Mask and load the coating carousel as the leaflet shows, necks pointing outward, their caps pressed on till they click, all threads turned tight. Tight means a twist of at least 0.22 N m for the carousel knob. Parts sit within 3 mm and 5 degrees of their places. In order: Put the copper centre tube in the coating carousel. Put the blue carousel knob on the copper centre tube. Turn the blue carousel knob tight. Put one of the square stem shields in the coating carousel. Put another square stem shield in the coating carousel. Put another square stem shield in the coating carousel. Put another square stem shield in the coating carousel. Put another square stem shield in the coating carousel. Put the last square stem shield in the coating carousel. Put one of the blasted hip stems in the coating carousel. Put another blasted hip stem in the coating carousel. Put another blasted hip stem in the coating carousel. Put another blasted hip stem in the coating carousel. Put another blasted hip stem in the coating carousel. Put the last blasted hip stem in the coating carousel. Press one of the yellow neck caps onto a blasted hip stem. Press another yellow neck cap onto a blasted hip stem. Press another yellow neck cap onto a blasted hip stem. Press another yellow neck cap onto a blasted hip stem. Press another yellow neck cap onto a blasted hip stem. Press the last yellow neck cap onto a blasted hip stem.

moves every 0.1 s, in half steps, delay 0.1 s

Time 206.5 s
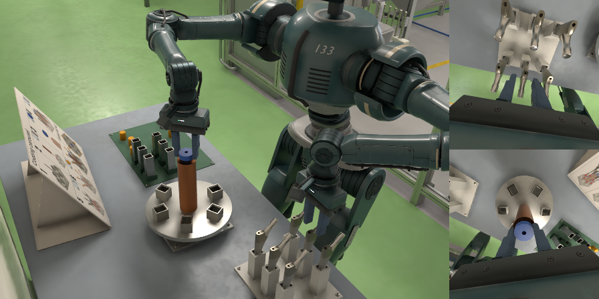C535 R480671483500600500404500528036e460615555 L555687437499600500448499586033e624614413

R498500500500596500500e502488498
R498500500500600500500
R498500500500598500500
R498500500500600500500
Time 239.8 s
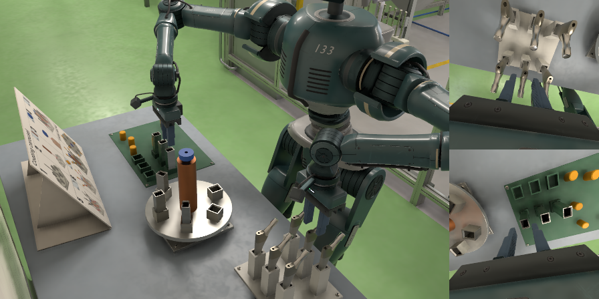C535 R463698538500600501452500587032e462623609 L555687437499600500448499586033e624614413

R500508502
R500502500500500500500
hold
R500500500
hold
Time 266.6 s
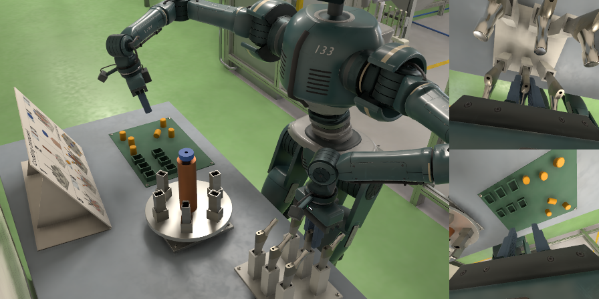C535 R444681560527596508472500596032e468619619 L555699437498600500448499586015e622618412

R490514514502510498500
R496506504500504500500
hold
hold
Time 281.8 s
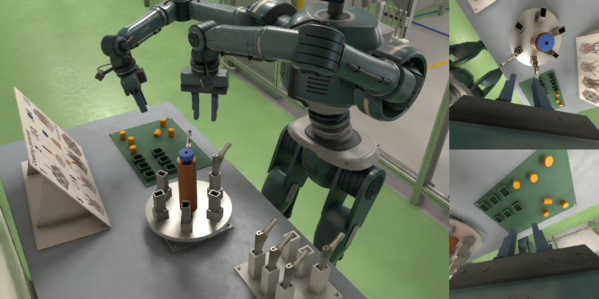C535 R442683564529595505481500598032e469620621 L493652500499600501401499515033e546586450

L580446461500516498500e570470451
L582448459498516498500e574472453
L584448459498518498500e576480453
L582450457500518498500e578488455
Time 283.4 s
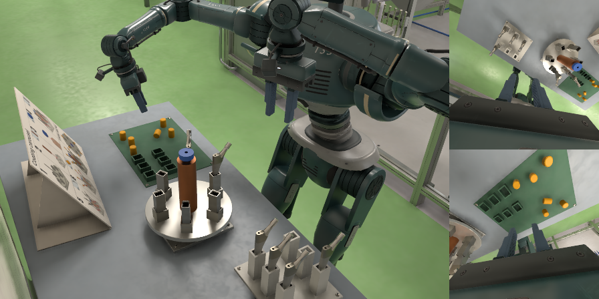C535 R442683564529596505481500598032e469620621 L530624446499600501422499562033e597588418

L484600464498518500500
L488602474500516500500e506542484
L492602480500516502500e506538488
L494604484498516502500e504542488
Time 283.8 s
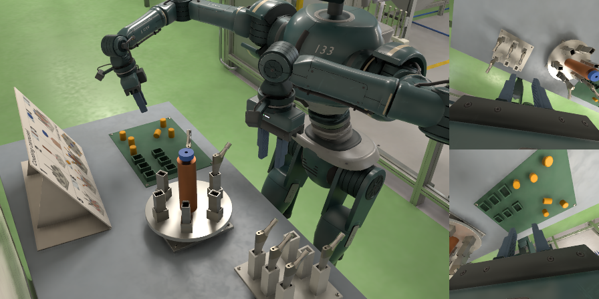C535 R442683564529596505481500598032e469620621 L527646439499600501431499572033e597599414

L494606488498516500500e502542488
L494604490500518500500e500540490
L498602494500518502500
L500598496500516502500
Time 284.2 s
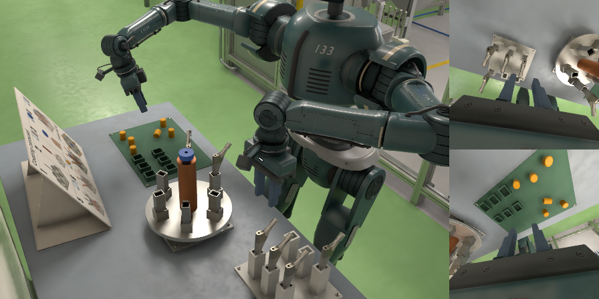C535 R442683564529596505481500598032e469620621 L526669437499600500441499581033e597608412

L498582498500512500500
L498562498500508500500
L500536500
L500514500
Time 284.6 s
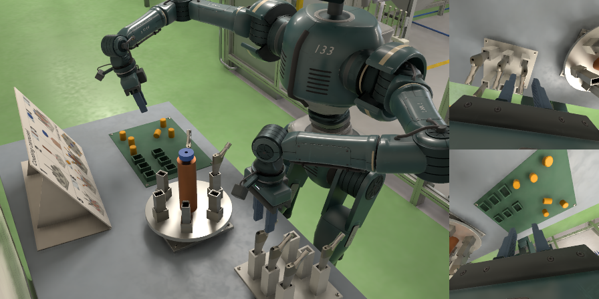C535 R442683564529595506481500598032e469620621 L526685436499600500448499586033e596616411

L500504500
hold
L500500500
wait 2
L500514500
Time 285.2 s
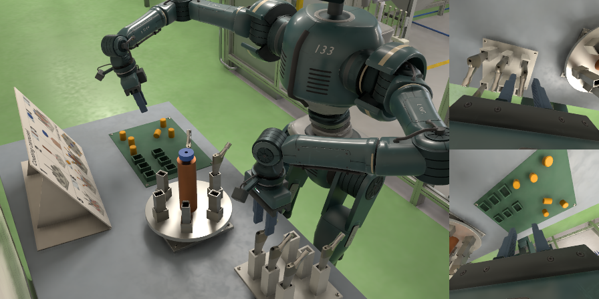C535 R442683564529595506481500598032e469620621 L526686436498600500448499586033e596617411

L500530500500502502500
L500542500
L500546498
L500542500e494510500
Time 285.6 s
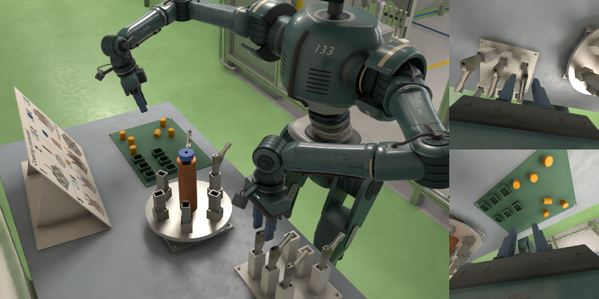C535 R442683564529595506481500598032e469620621 L526692436498600500449499586033e596619410

L500530500
L500516500
hold
hold
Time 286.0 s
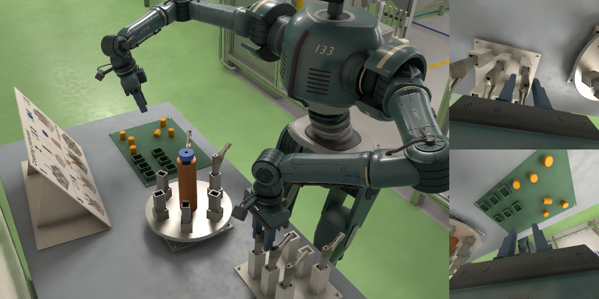C535 R442683564529595506481500598032e469620621 L526699436498600500449499586033e594621410

L500498500500500500466
hold
hold
hold
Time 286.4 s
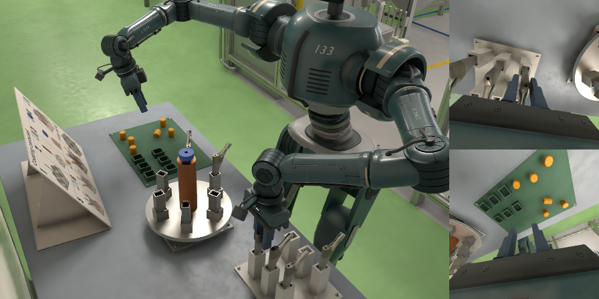C535 R442683564529596506481500598032e469620621 L526699436498600500449499586018e594621410

hold
hold
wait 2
L500482500
L500460500
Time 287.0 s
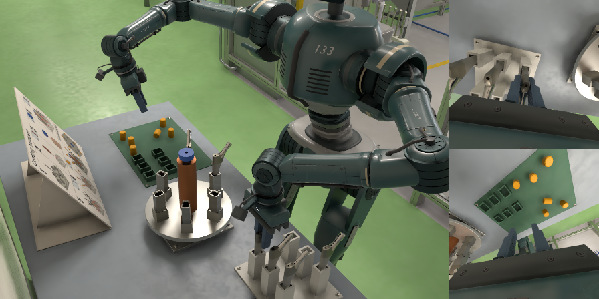C535 R442683564529595506481500598032e469620621 L526698436498600500449499586015e594621410

L500436500
L500418502500498500500
L500414502500496500500
L498420502500492500500
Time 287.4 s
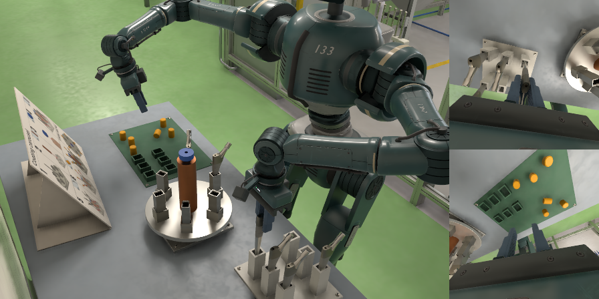C535 R442683564529595506481500598032e469620621 L526683436497600500448498585015e597616410

L490434506500480498500e488466506
L478446512500468498500
L466460520500464500500
L460470526500464500500
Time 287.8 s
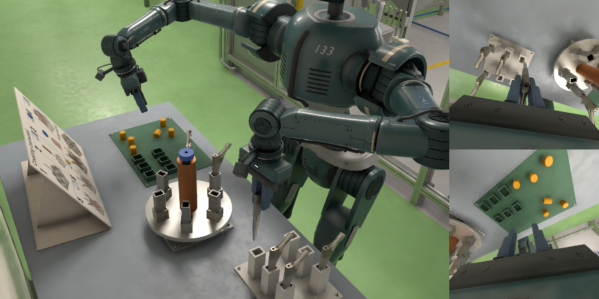C535 R442683564529595506481500598032e469620621 L523670438498600500434499575015e595610412

L454478528500464500500
L452486530500464500500
L452492530500464500500
L452494530500464500500
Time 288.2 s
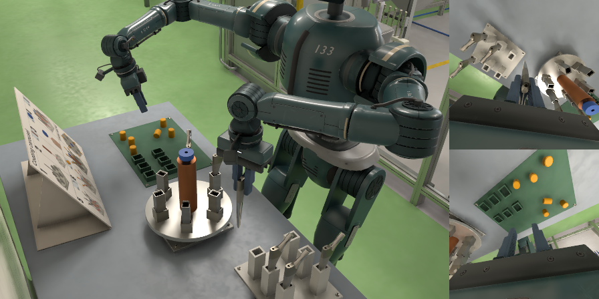C535 R442683564529596506481500598032e469620621 L513666444499600499416499554015e583606414

L450494530500464502500
L450494532500464502500
L452494532500464500500e448488528
L452496532500464500500e450486530
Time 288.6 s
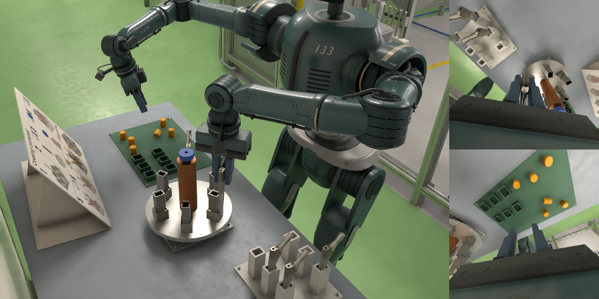C535 R442683564529596506481500598032e469620621 L502664451499600499404499528015e571605419

L452496534500464502500
L454494534500464502500
L454494534500464500500
L454494536500464500500
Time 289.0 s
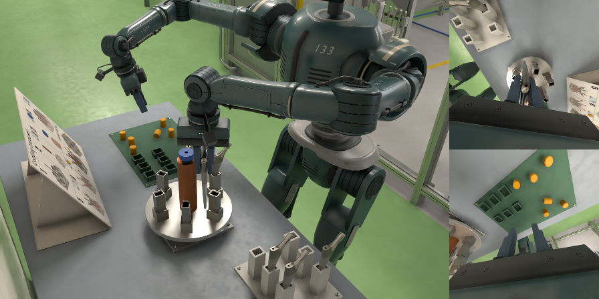C535 R442683564529596506481500598032e469620621 L491663458499600499400499501015e560603426

L454496538500464502500
L456496536500464502500
L458494538500464500500
L458494540500464500500
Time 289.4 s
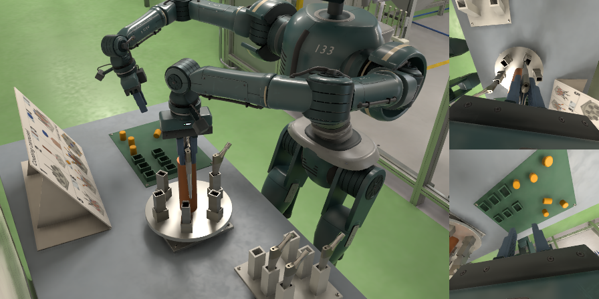C535 R442683564529596506481500598032e469620621 L481663466500600499404500473015e550602434

L458494540500464502500
L460496542500464502500
L462496544500464502500
L464494544500464500500
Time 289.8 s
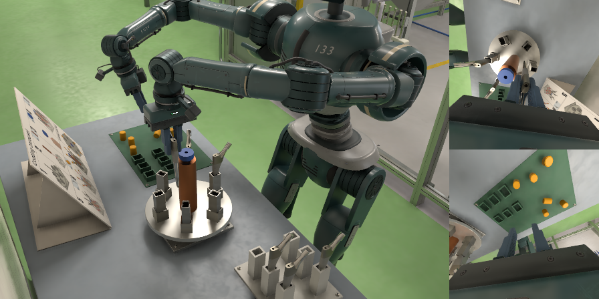C535 R442683564529596506481500598032e469620621 L472662475500600500415500447015e542602444

L466494546502464500500
L468496548502464502500
L470496550500464502500
L472498550500464502500
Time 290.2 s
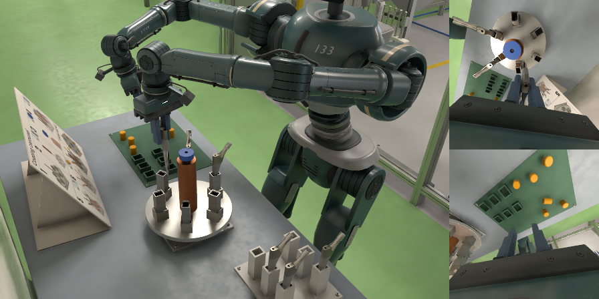C535 R442683564529596506481500598032e469620621 L464661485500600501433500426015e535603456

L478510544500468500500
L484522532500474500500
L492520518500486502500
L498510506
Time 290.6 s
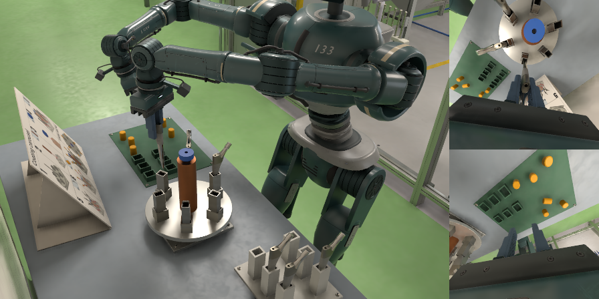C535 R442683564529595506481500598032e469620621 L460664494500600501451501413015e530606466

L500502498500500500500
L500500498
hold
hold
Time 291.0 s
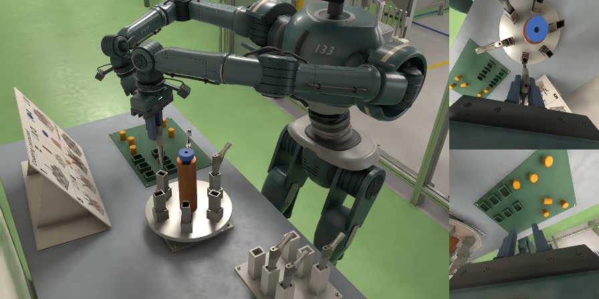C535 R442683564529595506481500598032e469620621 L460664494500600501452500413015e530606467

hold
L500512500498500502500
L500526500
L500538498
L500546498
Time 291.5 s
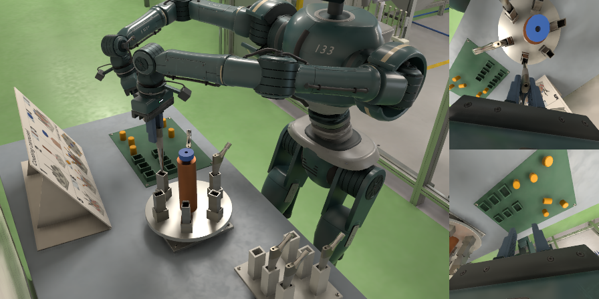C535 R442683564529595506481500598032e469620621 L460667494499600500452499413015e530607466

L500552500
L498556502
L498556502
L500552500
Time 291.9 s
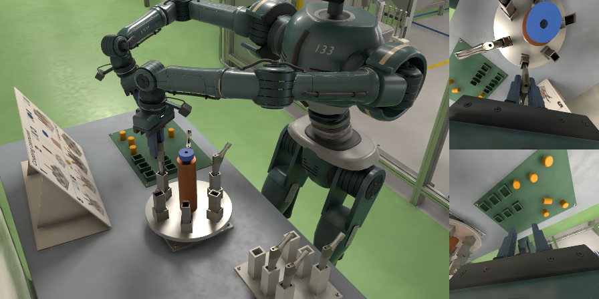C535 R442683564529596506481500598032e469620621 L460679494499600500452499413015e529613466

L500538500
L500524500
hold
hold
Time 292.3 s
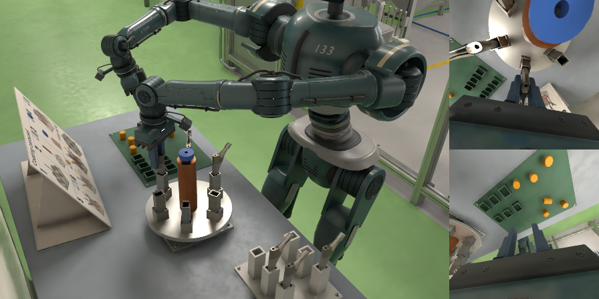C535 R442683564529595506481500598032e469620621 L460687494499600500451499413015e528618466

hold
L500504500500500500515
hold
hold
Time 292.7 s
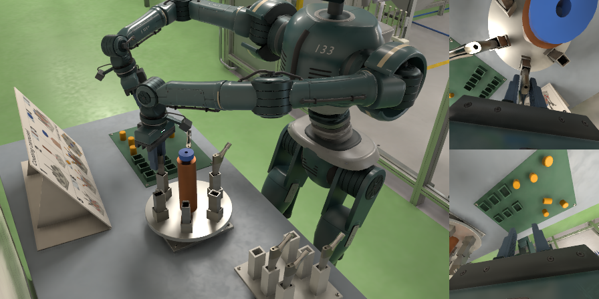C535 R442683564529596506481500598032e469620621 L460688494499600500451499413025e528618466

hold
L500488500
L500466500
L502438500500498500500e504460498
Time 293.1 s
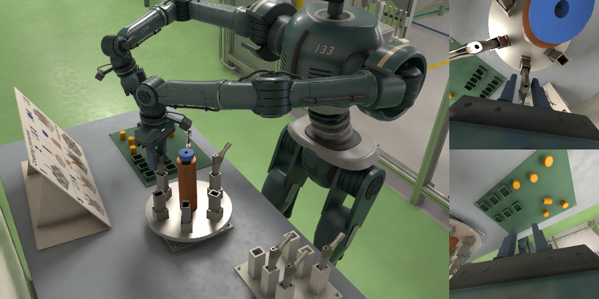C535 R442683564529595506481500598032e469620621 L460686494499600500451499413030e528618466

L506412500500494500503e508444496
L520402502500488500500
L540406504500482500500
L562418505500480500500
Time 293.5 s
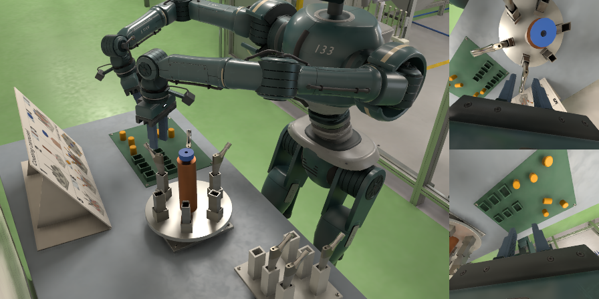C535 R442683564529595505481500598032e469620621 L463667494498600500457499410033e531607464

L582438507500480498500
L596456505500480498500
L604468501500480498500
L604470491502480498500
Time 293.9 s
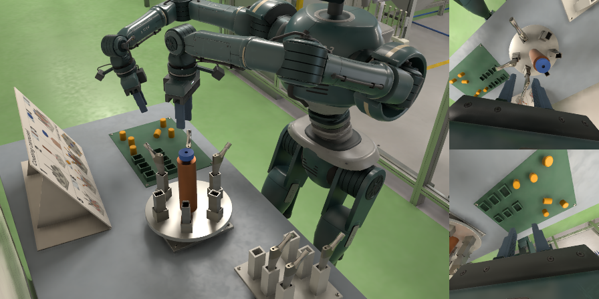C535 R442683564529595505481500598032e469620621 L481654495498600499472499404033e540593453

L602466477502480498500
L594464461500480498500e577460445
L587462447500480498500
L577462433500480498500
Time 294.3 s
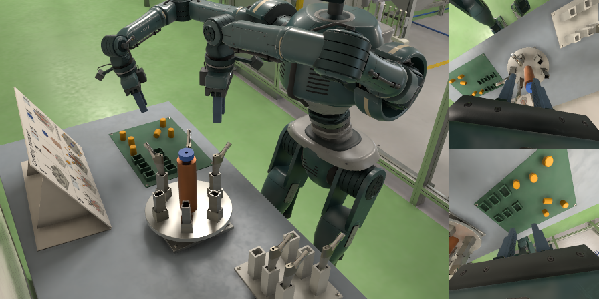C535 R442683564529595505481500598032e469620621 L502646489498600499486499401033e555584440

L565462421502480498500
L553464410502480498500
L545466404500482498500
L541470402500482498500e580508465
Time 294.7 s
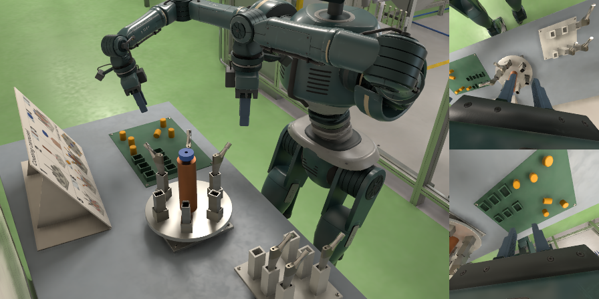C535 R442683564529595505481500598032e469620621 L516638472498600500501500400033e574582428

L537478398500480500500e578512469
L537494398500480500500e572522471
L537510398500480498500e566530473
L535532402500480498500e560536475
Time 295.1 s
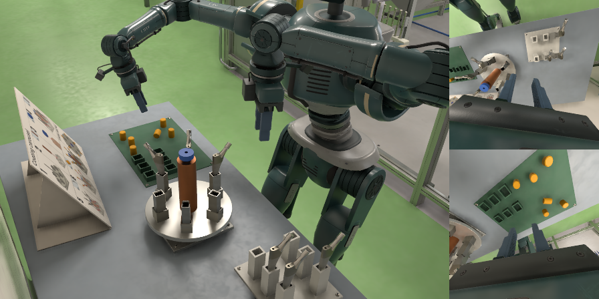C535 R442683564529596505481500598032e469620621 L524635450498600500516501401033e592585420

L531554412500480500500
L527574426498480500500
L521588442498480500500
L514596456500480500500
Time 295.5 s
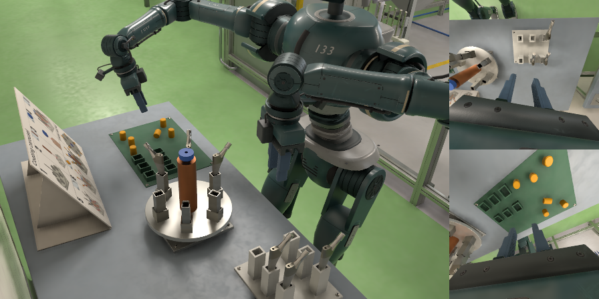C535 R442683564529596505481500598032e469620621 L531648432498600500531500405033e604594415

L510602468500480500500
L508606476498482500500e504532492
L504606484498482500500
L502596492500482502500
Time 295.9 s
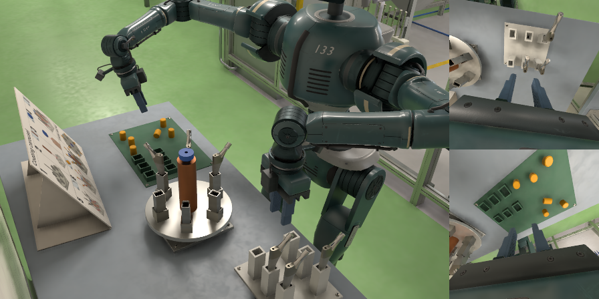C535 R442683564529595506481500598032e469620621 L533671425499600500544500410033e607603412

L502578496500486502500
L502552498500492500500
L500524500
L498508500
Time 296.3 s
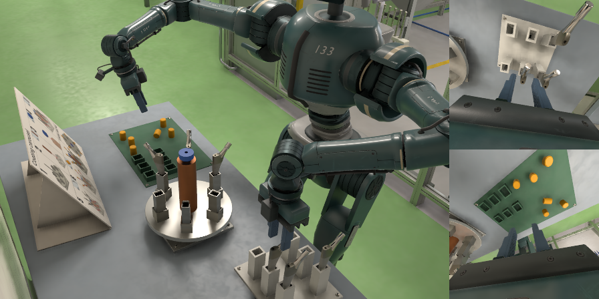C535 R442683564529596506481500598032e469620621 L534686425499600500552501415033e605609411

hold
L500500500
hold
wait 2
L500514500
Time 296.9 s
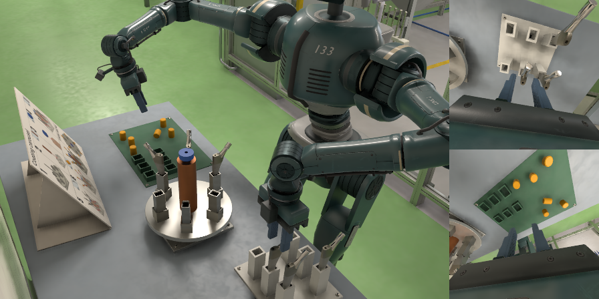C535 R442683564529595506481500598032e469620621 L534686425499600500552501415033e605610411

L500530500
L500542500500502500500
L500546500
L500542500
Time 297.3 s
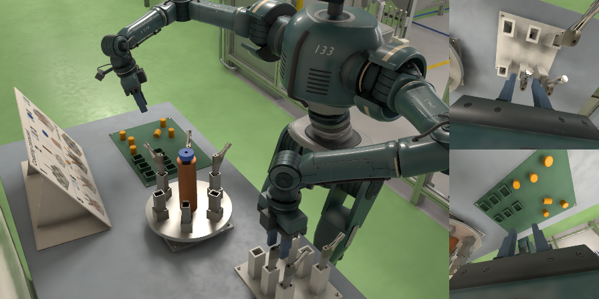C535 R442683564529595506481500598032e469620621 L533693425498600500551501414033e604612411

L500530500e490504500
L502516500
L500504500
hold
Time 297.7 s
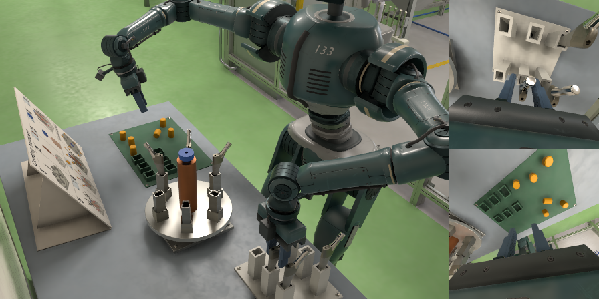C535 R442683564529595506481500598032e469620621 L534699425498600500551501414033e602614411

L500500500500500500466
hold
hold
hold
hold
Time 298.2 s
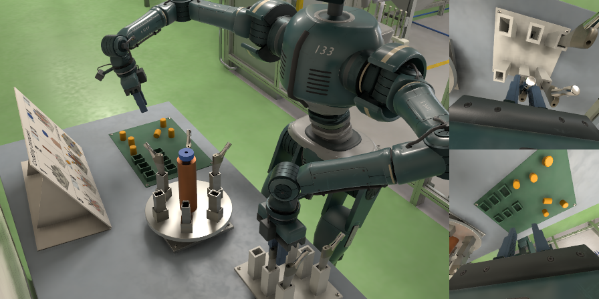C535 R442683564529596506481500598032e469620621 L534699425498600500551501414016e602614411

hold
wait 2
L500482500
L500462500
L500440502
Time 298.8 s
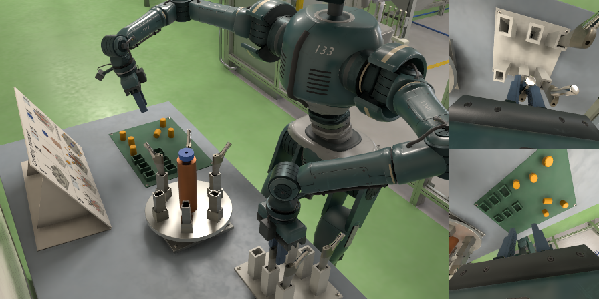C535 R442683564529595506481500598032e469620621 L534697425499600500551501414015e602613411

L500424502
L500414502500502500500
L498416506500508500500
L484434522500518500500e488470506
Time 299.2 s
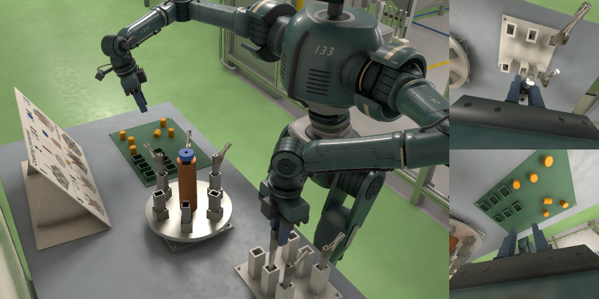C535 R442683564529595506481500598032e469620621 L534682425498600500551501414015e606609411

L472456540500528500500e466472506
L464474552500534498500e452478506
L461480556500536498500e444482507
L461482556500534500500e446484509
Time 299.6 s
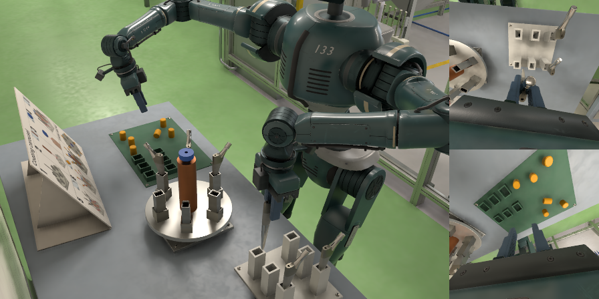C535 R442683564529596506481500598032e469620621 L528671432498600500533500406015e600603413

L459484556502534500500e446484511
L461484556502534500500
L459484558500536500500
L461484556500536500500
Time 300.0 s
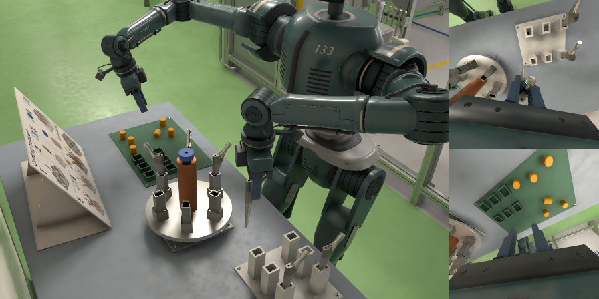C535 R442683564529596506481500598032e469620621 L520667445499600501507501400015e588599415

L461484556500534500500
L461484556500534500500
L461484558500534500500
L459486558500534500500
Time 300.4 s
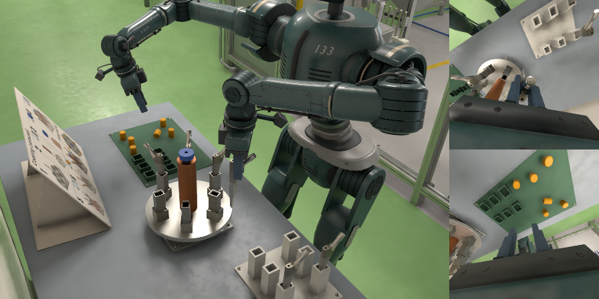C535 R442683564529596506481500598032e469620621 L511664457499600500480500402015e575597420

L461490554500534500500e448492532
L468502546502530500500e456496528
L474512538502524500500
L486512520500512500500
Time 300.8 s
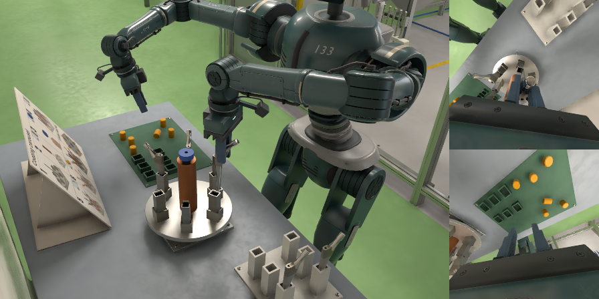C535 R442683564529595506481500598032e469620621 L503662469500600501457501410015e564596426

L496508506
L500504500500500502500
hold
hold
